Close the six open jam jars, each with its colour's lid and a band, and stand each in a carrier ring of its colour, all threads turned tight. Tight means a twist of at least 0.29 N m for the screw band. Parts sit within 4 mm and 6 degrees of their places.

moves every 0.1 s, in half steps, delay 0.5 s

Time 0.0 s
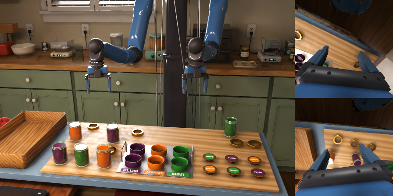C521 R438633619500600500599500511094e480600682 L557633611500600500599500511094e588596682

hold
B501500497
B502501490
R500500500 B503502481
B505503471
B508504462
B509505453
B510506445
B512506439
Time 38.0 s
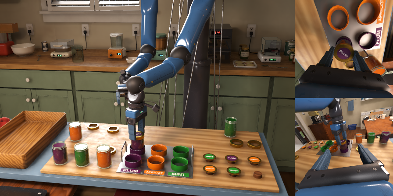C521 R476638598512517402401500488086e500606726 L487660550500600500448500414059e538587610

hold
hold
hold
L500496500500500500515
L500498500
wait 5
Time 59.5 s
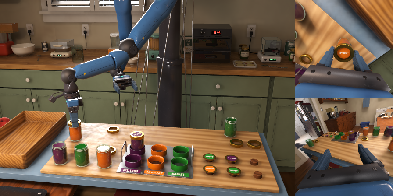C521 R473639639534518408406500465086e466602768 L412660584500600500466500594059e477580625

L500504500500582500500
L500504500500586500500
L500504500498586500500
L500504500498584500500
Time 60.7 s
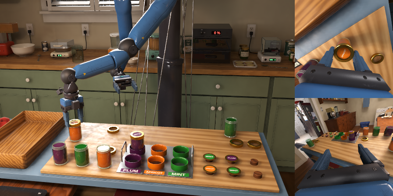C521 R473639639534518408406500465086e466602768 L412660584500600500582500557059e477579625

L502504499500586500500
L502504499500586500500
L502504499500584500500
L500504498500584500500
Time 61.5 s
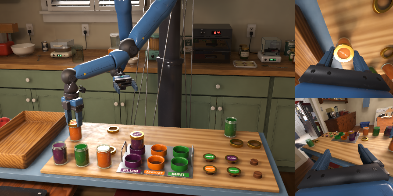C521 R473639639534518408406500465086e466602768 L412660584500600500577500437059e477580625

L500504498498584500500
L500506498498584500500
L500504500498586500500
L502504500498586500500
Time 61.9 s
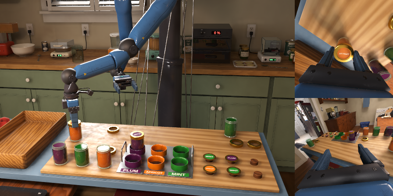C521 R473639639534518408406500465086e466602768 L412660584499600500524500403059e477579625

L502504499498586500500
L502506499498584500500
L502506499498584500500
L502504499498586500500
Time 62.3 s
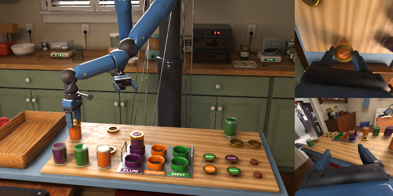C521 R473639639534518408406500465086e466602768 L412661584500600500461500408059e477579625

L502504499498586500500
L500506500498584500500
L500506500500584500500
L502504499500586500500
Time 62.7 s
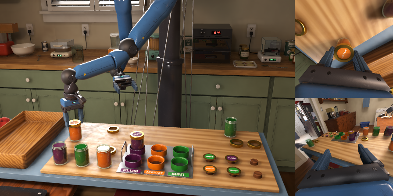C521 R473639639534518408406500465086e466602768 L412661584500600500414500450059e477579625

L502504499500586500500
L502506499500584500500
L502506499500562500500
L502506499500528500500
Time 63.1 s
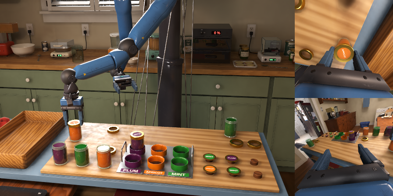C521 R473639639534518408406500465086e466602768 L412661584500600500401500512059e477579625

hold
L502506499500502500500
hold
hold
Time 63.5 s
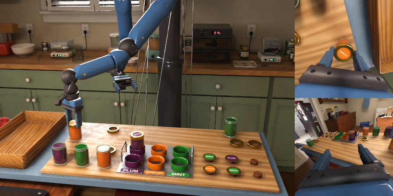C521 R473639639534518408406500465086e466602768 L412661584500600500426500567059e477579625

L508496500500484500500
L517482498500458500500
L525470498500442500500
L533470500500438500500
L541476502500436500500
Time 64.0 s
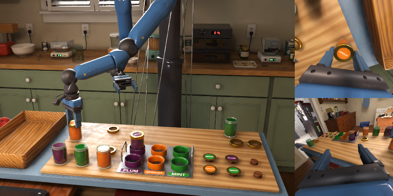C521 R473639639534518408406500465086e466602768 L412661584500600500431500572059e477579625

L541476500500438500500
L542480498500438500500
L542484498500438500500
L543486501500438498500
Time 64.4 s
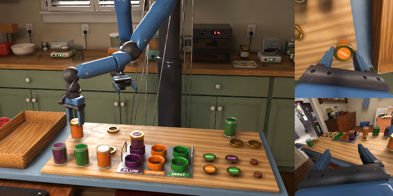C521 R473639639534518408406500465086e466602768 L415658583500600500414500551059e481584627

L544486499500438498500
L544486499500438500500
L543484501500438500500
L543484501500438500500
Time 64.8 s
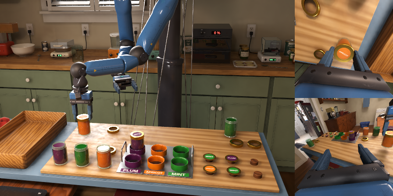C521 R473639639534518408406500465086e466602768 L424653583499600499400499505059e490590630

L542486498500436500500
L542486498500438500500
L544486499500438500500
R496502484 L543486501500438500500
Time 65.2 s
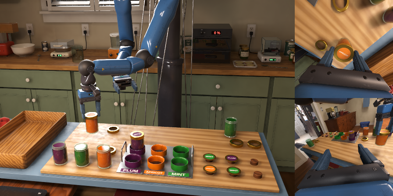C521 R473639639534518408406500465086e466602768 L434650583500600499409500458059e497595633

R489508460 L543486501500438500500
R481516435 L543486501502438500500
R475522417 L542486498502438500500
R472522408500500500500 L540488498500440498500
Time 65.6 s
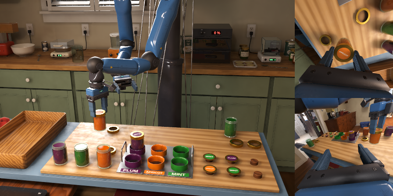C521 R473639639534518408406500465086e466602768 L443647583500600499440499420059e503598635

R472522406 L538488497500442500500
R472522406500500500500 L535488499500450500500
R474522409 L529488501500458500500
R482522409 L522490502500466500500
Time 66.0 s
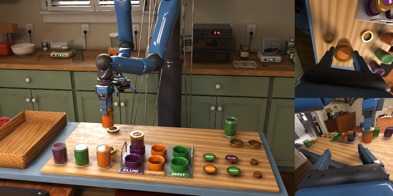C521 R471641631534517408406500465086e465604759 L453644583500600499484499401059e509601638

R494522408 L516492500500476500500
R508518413 L511496499500486500500
R519516424
R521512441 L501498502
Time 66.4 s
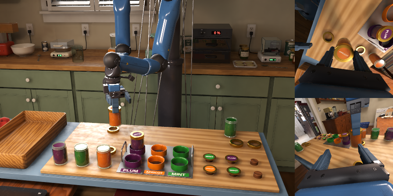C521 R465646610534517408406500465086e460606737 L462642583500600500527500404059e514602640

R518510455
R511506474
R504502491
hold
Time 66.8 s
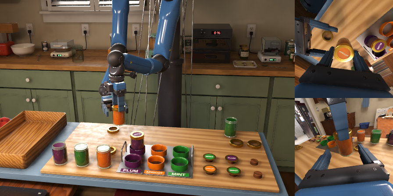C521 R463650589535516408406500465086e456601712 L465641583500600500546500411059e516603641

hold
L500496500
hold
hold
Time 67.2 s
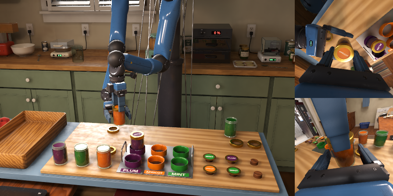C521 R467652579534517408406500465086e455593696 L466641583500600500546500411059e516603642

L500496500
hold
hold
R502498500500500500460
R502498500500500500460
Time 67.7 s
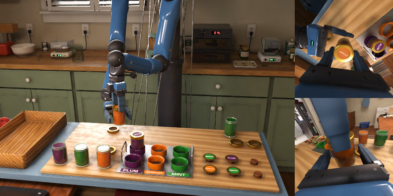C521 R467653579534517408406500465086e455593695 L465641583500600500546500411059e516603642

R502498500500500500460
R500498502
L500498500500504500500
R500498500 L500496502500524500500
L500496502500548500500
R500498500500500500460 L500498500500558500500
R500498502500500500460 L502498500500560500500
